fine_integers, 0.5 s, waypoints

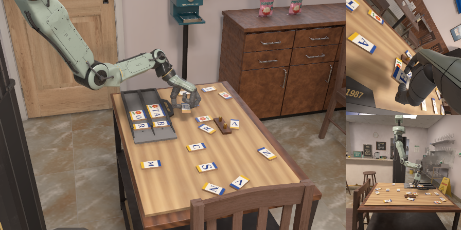R 558 360 75, 4 -25 -97, 100 1 4, 19, tips 21 30 129, 23 82 131, 8 54 76, -14 51 68. Base. Camera 470 -1107 944, 2 85 -52, 100 -1 1
55814,36034,7544,20699,20711,-2213,1853,2088,3035,12874,2275,8153,13093,801,5445,7586,-1380,5140,6760,0,0,0

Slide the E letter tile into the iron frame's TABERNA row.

51464,29559,6714,26388,13716,-3274,357,2102,3585,12607,2414,7408,12810,804,5447,7577,-1377,5123,6773,3,0,7
